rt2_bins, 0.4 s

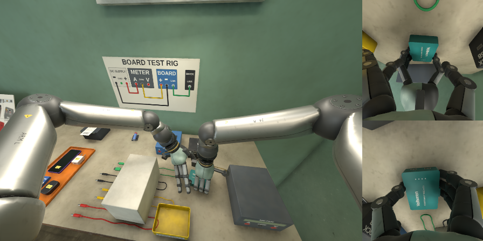R 449 -32 20, -1 -4 -100, -99 15 0, 63, tips 0 -42 145, 23 38 146, 0 38 146, -23 38 146. L 460 25 73, -9 -57 -82, 99 -16 0, 84, tips 0 52 145, 23 -100 131, 0 -50 147, -23 -102 129. Base. Camera 142 17 594, 79 15 -59, 18 -98 0

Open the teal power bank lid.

0 128 128 128 128 128 128 157 128 128 128 128 128 128 128 128 128 128 128 128 127 125 108 128 128 130 99 128 124 128 128 129 129 128 133 128 128 129 128 128 128 128
